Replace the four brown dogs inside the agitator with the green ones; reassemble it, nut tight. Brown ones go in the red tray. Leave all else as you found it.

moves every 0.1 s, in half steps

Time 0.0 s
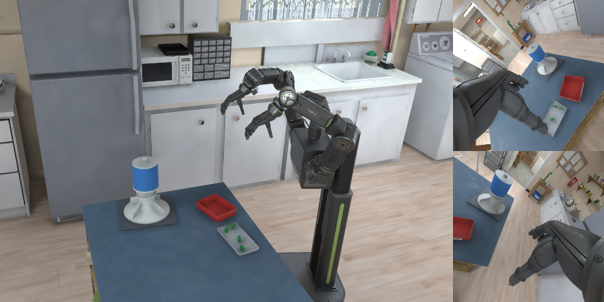C527 R518701755500600500400500492081t513490603i518589604m503590605r489590602l476588586e584677817 L544689665500600500600500508081t513510603i518411604m503410605r489410602l476412586e631683660

R503498503 L503498503
R501496503 L503496503
R501488503e500490500 L501488503e498490499
R501478503e500478500 L501478503e498478499
R503464503e500464500 L501464503e500464500
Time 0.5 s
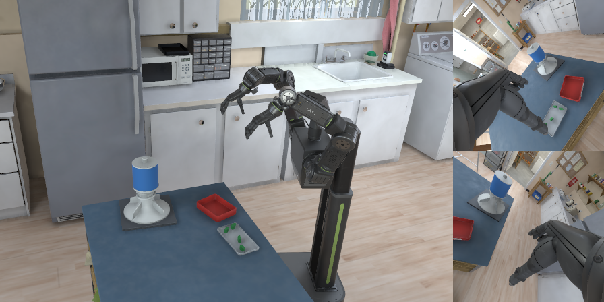C527 R518699755500600500400500492081t513490603i518589604m503590605r489590602l476588586e584676817 L544687665500600500600500508081t513510603i518411604m503410605r489410602l476412586e630682660

R503452503e500454500 L503452503e500452500
R503438503e498446499 L503438503e497444501
R503428503e497442497 L503426503e494438504
R501430503e497440497 L501428503e495436503
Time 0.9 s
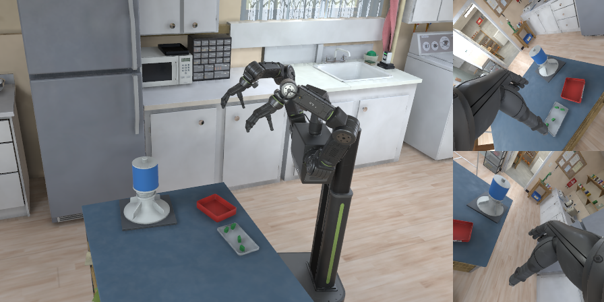C527 R518693755500600500400500492081t513490603i518589604m503590605r489590602l476588586e584668817 L544681665500600500600500508081t513510603i518411604m503410605r489410602l476412586e630675660

R502434501e499440497 L501434503e497438501
R502438501e500440500 L503438503e500440500
R504438501e500440500 L504438501e500440500
R503438503e500440500 L504436501e500440500
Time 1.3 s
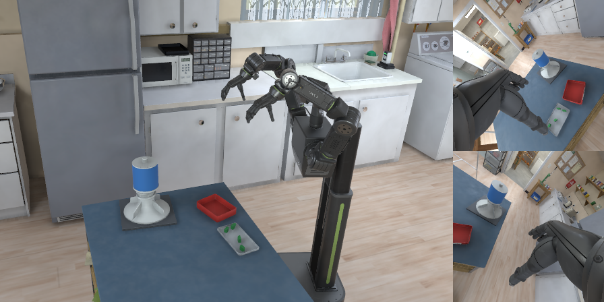C527 R518681755500600500400500492081t513490603i518589604m503590605r489590602l476588586e584659817 L544669665500600500600500508081t513510603i518411604m503410605r489410602l476412586e630665660

R503436503e500440500 L504436501e497438501
R503440503e500440500 L503438503e500440500
R501438503e500440500 L501438503e498440499
R501442503e500440500 L501440503e501440498
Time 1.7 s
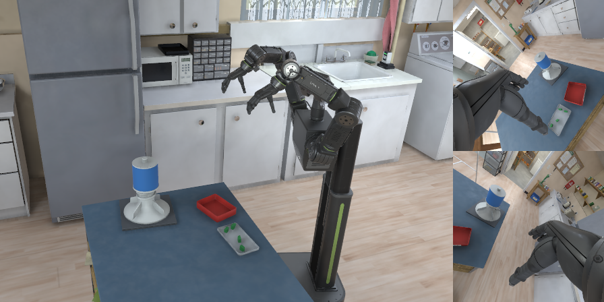C527 R518672755500600500400500492081t513490603i518589604m503590605r489590602l476588586e584650817 L544660665500600500600500508081t513510603i518411604m503410605r489410602l476412586e630656660

R501440503e500440500 L501440503e500440500
R503440503e500440500 L503440503e500440500
R503438503e500440500 L503438503e500440500
R503438503e500440500 L503438503e500440500
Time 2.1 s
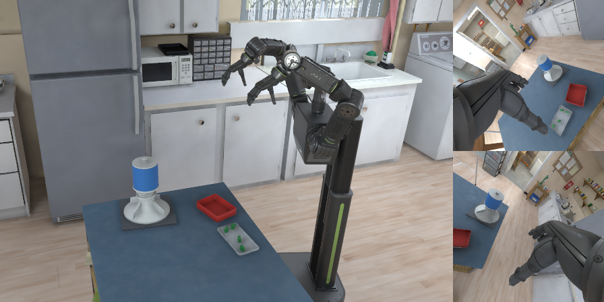C527 R518663755500600500400500492081t513490603i518589604m503590605r489590602l476588586e584641817 L544651665500600500600500508081t513510603i518411604m503410605r489410602l476412586e630647660

R503438503e498440499 L503438503e498440499
R503440503e497440501 L503440503e500440500
R503440503e497440501 L503440503e500440500
R501438503e498440499 L503438503e500440500
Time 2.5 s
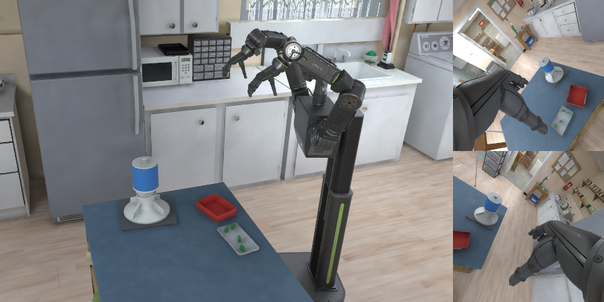C527 R518654755500600500400500492081t513490603i518589604m503590605r489590602l476588586e584632817 L544642665500600500600500508081t513510603i518411604m503410605r489410602l476412586e630638660

R501438503e500440500 L503438503e498440499
R503442503e500440500 L503442503e501440498
R503452503e501440504 L501452503e504444495
R503466503e501454504 L501464503e504456495
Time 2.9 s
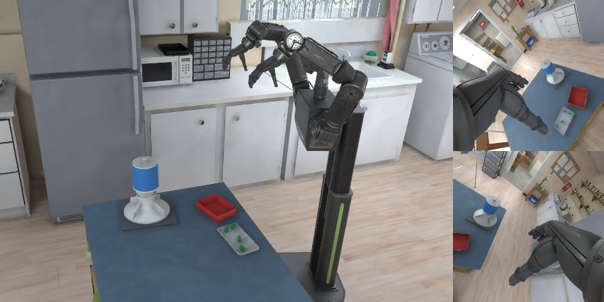C527 R518645755500600500400500492081t513490603i518589604m503590605r489590602l476588586e584623817 L544633665500600500600500508081t513510603i518411604m503410605r489410602l476412586e630629660

R503478503 L503478503
hold
hold
hold
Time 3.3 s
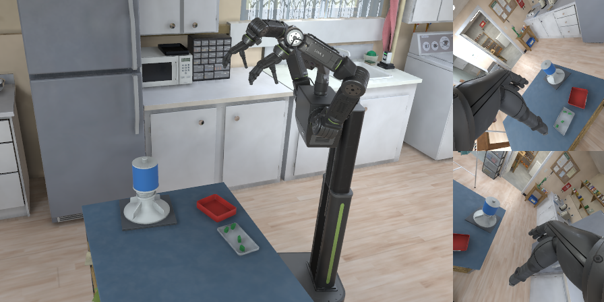C527 R518643755500600500400500492081t513490603i518589604m503590605r489590602l476588586e584619817 L544631665500600500600500508081t513510603i518411604m503410605r489410602l476412586e631626660

hold
hold
B500500504
B501499510
B502498519
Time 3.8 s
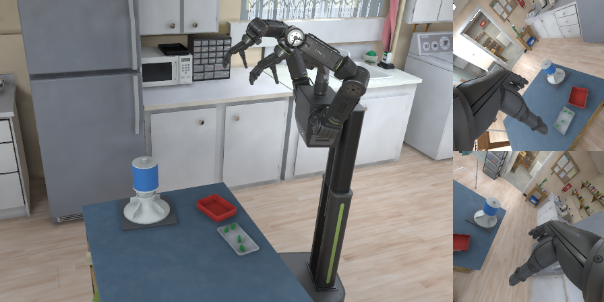C527 R518643755500600500400500491081t513490603i518589604m503590605r489590602l476588586e584619817 L544631664500600500600500509081t513510603i518411604m503410605r489410602l476412586e632626660

B503498528
R501500503 B503497536
B504496544
B505496551
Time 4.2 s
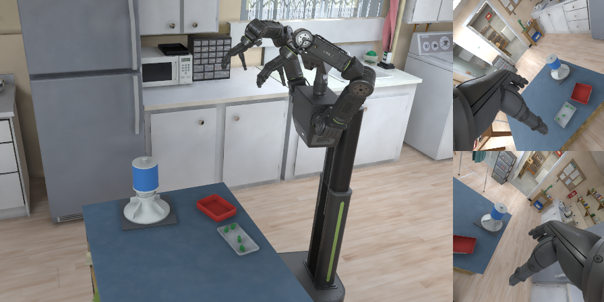C527 R517643744500600500402500481081t513490603i518589604m503590605r489590602l476588586e576619813 L552631657500600500598500519081t513510603i518411604m503410605r489410602l476412586e639626661

B506496559
B506495565
B506494570
B507494575
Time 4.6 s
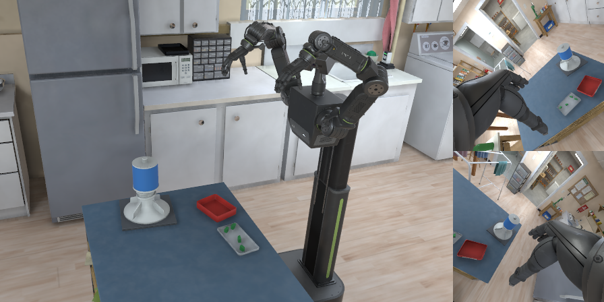C527 R518643725500600500407500464081t513490603i518589604m503590605r489590602l476588586e564619804 L568631646500600500593500536081t513510603i518411604m503410605r489410602l476412586e653626666

B507494579
B508494583
L501498503 B508493585
B508493587
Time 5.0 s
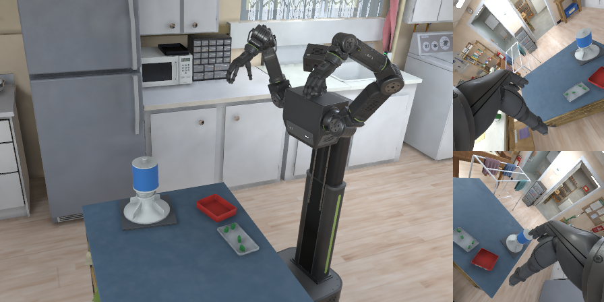C527 R525643702500600500418500443081t513490603i518589604m503590605r489590602l476588586e551619788 L592631636500600500582500557081t513510603i518411604m503410605r489410602l476412586e670626675

B508493588
B509493588
B509493587
B508494585
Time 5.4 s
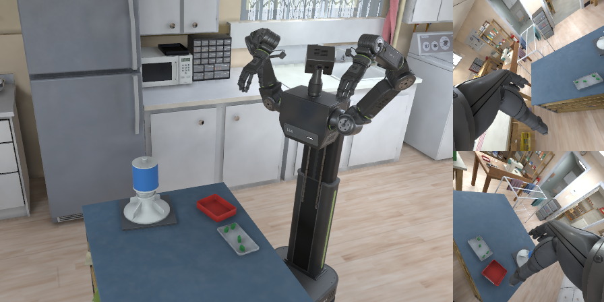C527 R537643679500600500434500425081t513490603i518589604m503590605r489590602l476588586e541619769 L619631632500600500566500575081t513510603i518411604m503410605r489410602l476412586e684626689

B507494583
B507494580
B507494575
B507494570
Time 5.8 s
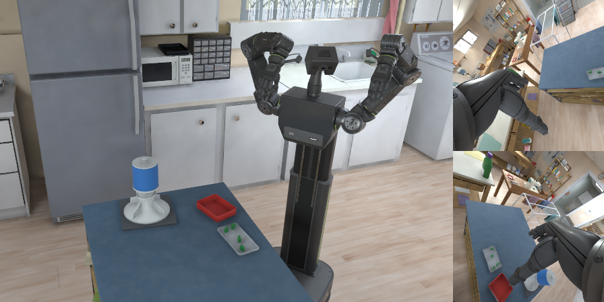C527 R554643661500600500453500412081t513490603i518589604m503590605r489590602l476588586e537619750 L644631634500600500547500588081t513510603i518411604m503410605r489410602l476412586e694626705

B506495565
B506495559
B505496551
B504496544
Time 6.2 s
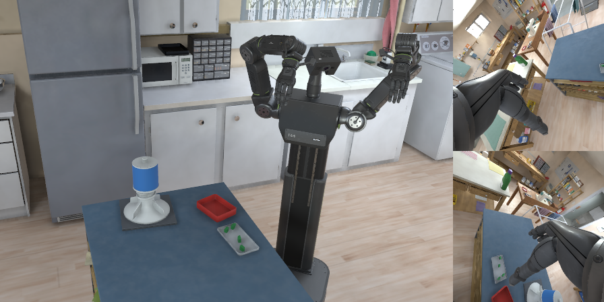C527 R566643652500600500467500405081t513490603i518589604m503590605r489590602l476588586e536619736 L660631639500600500533500595081t513510603i518411604m503410605r489410602l476412586e699626718

B503497537
B502498529
B502499520
B501499511
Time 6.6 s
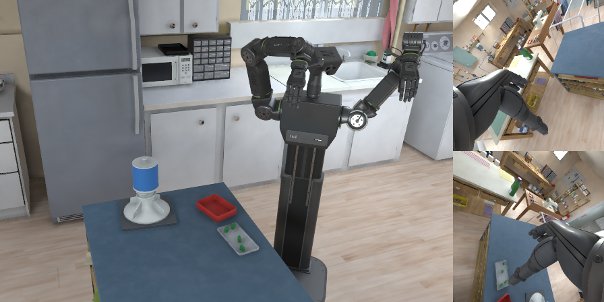C527 R576643647500600500477500403081t513490603i518589604m503590605r489590602l476588586e537619728 L670631644500600500523500597081t513510603i518411604m503410605r489410602l476412586e701626725

hold
hold
hold
hold
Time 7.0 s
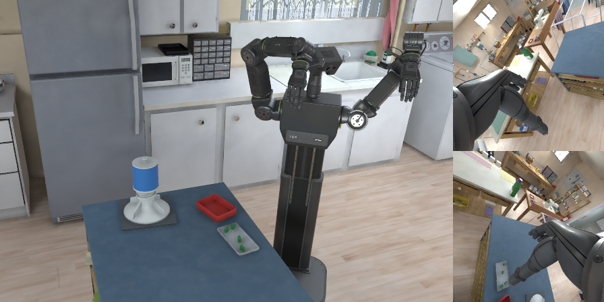C527 R577643646500600500478500402081t513490603i518589604m503590605r489590602l476588586e537619728 L671631644500600500522500598081t513510603i518411604m503410605r489410602l476412586e701626725

hold
hold
hold
L507498504499498502500
L520496509496494505500
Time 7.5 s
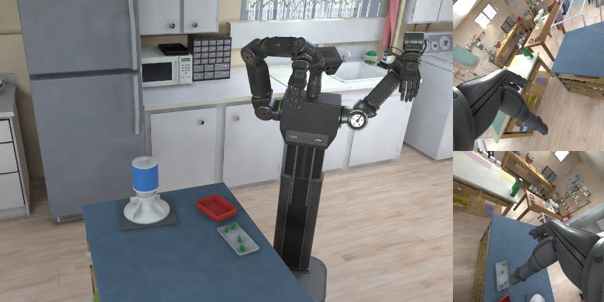C527 R577643646500600500478500402081t513490603i518589604m503590605r489590602l476588586e537619728 L671631644499600500521500598081t513510603i518411604m503410605r489410602l476412586e701626725

L539496515494488511500
L563496520493482517500e533524536
L584498527490476524500e542534545
L603504531488472530500e552546554
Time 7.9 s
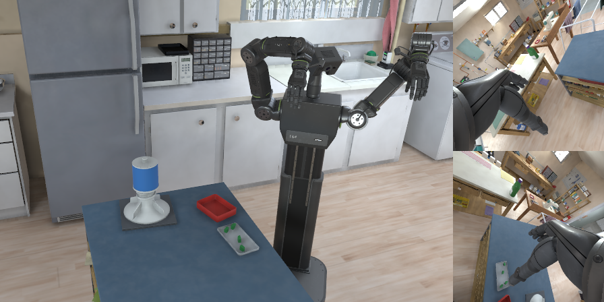C527 R577643646500600500478500402081t513490603i518589604m503590605r489590602l476588586e537619728 L680630646490599496512506599081t513510603i518411604m503410605r489410602l476412586e706629729

L615514535488468538500e561562559
L623526535488466544500e569576560
L626542534488466551500e573594559
L623558529488470557500e578608552
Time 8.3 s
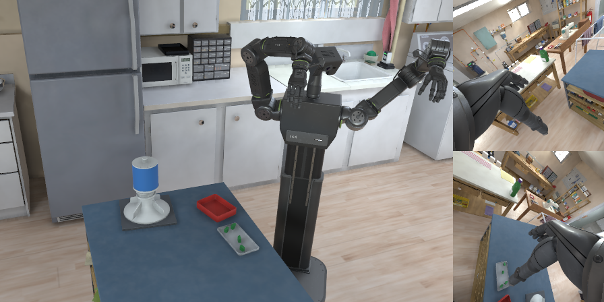C527 R577643646500600500478500402081t513490603i518589604m503590605r489590602l476588586e537619728 L698634651469594485492513599081t513510603i518411604m503410605r489410602l476412586e716639738

L611576521489474561500e577624541
L592590506492478565500e576636526
L567606488496486564500e570644504
L537622463501494561500e565650475
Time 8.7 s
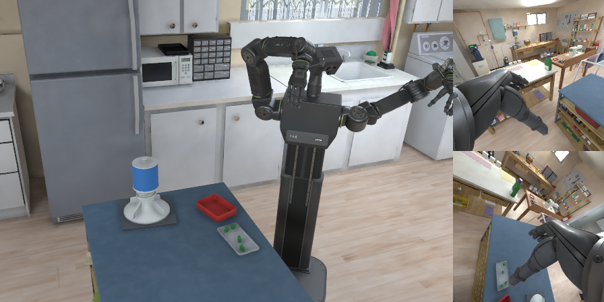C527 R577643646500600500478500402081t513490603i518589604m503590605r489590602l476588586e537619728 L712647651441577476477512597081t513510603i518411604m503410605r489410602l476412586e728659744

L499638437506506552500e556650442
L457650411513516538500e545638405
L411652392516528522500e531620376
L367642384518536504500e515590354
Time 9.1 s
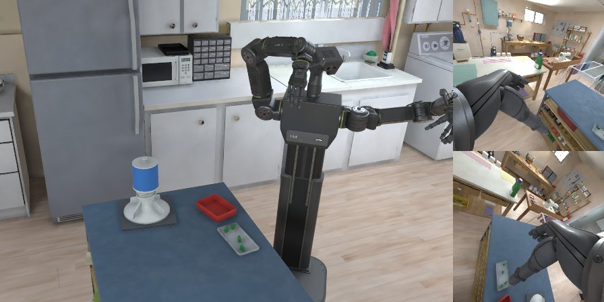C527 R577643646500600500478500402081t513490603i518589604m503590605r489590602l476588586e537619728 L707670638424564486483502599081t513510603i518411604m503410605r489410602l476412586e735681733

Re503502499 L334622390517542487500e498560342
L314598405514544471500e484524340
L310576425507542458500e472496346
L320556445500540448500e459474359
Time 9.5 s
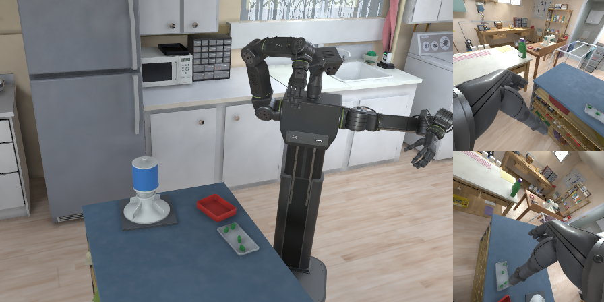C527 R577643646500600500478500402081t513490603i518589604m503590605r489590602l476588586e537619728 L680686624433574508506495600081t513510603i518411604m503410605r489410602l476412586e734688709

L340540461494534441500e452460375
L366528472490528438500e451422403
L395518481487522437500e452410426
L425508484482516438500e453396449
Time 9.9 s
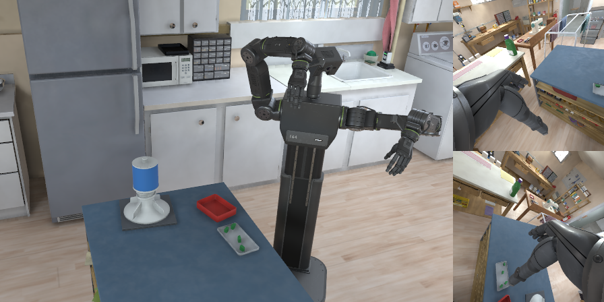C527 R577643646500600500478500402081t513490603i518589604m503590605r489590602l476588586e537619728 L662691619457589513519495598081t513510603i518411604m503410605r489410602l476412586e727680692

L452502491482510440500e456400467
L473496493482506446500e462410481
L487492494484502453500e465420491
L497490495485500462500e472436497
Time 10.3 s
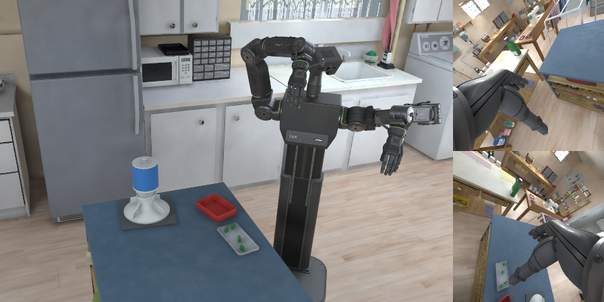C527 R577643646500600500478500402081t513490603i518589604m503590605r489590602l476588586e537619728 L657691617488599505523498597081t513510603i518411604m503410605r489410602l476412586e722666688

L501490496489498469500e479450502
L503492499492498479500e485466501
Le491480501
hold
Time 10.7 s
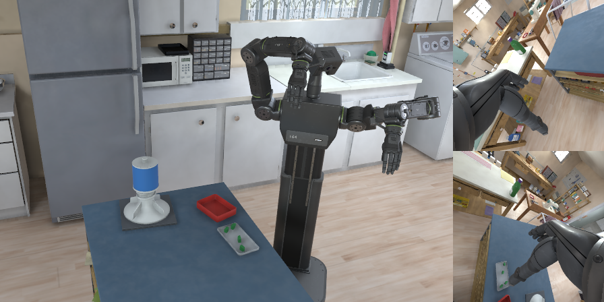C527 R577643646500600500478500402081t513490603i518589604m503590605r489590602l476588586e537619728 L658691616499600501522499598081t513510603i518411604m503410605r489410602l476412586e719659688

L499498502499500497500
hold
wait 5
L496496507
hold
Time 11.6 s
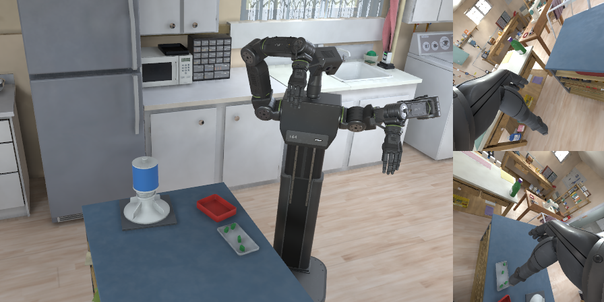C527 R577643646500600500478500402081t513490603i518589604m503590605r489590602l476588586e537619728 L658691616500600500522500598081t513510603i518411604m503410605r489410602l476412586e719659689

hold
hold
hold
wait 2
Ri501500500r500491501l500498501
